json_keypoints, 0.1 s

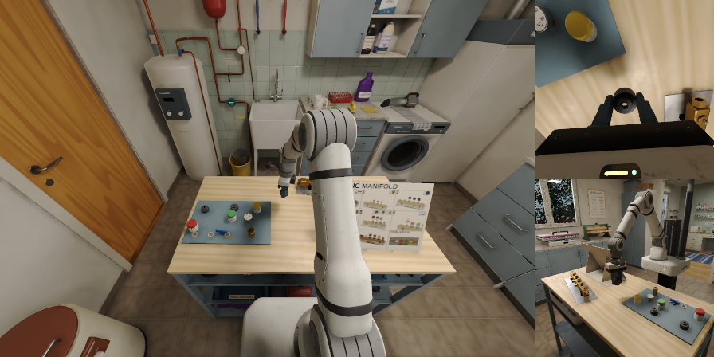R 619 68 110, 0 1 -100, 96 -28 0, 38. Base. Head 0 42. Camera 7 150 753, 74 0 -67, 0 -100 0
{"arm": {"points": [618.5, 67.7, 230.5, 591.3, 76.4, 110.4, 646.7, 60.2, 110.6]}, "base": [0.0, 0.0, 0.000], "head": [0.001, 0.734]}

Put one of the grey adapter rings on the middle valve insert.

{"arm": {"points": [635.2, 12.6, 233.2, 625.6, 13.5, 113.1, 645.5, 12.0, 113.2]}, "base": [0.1, 0.0, 0.000]}
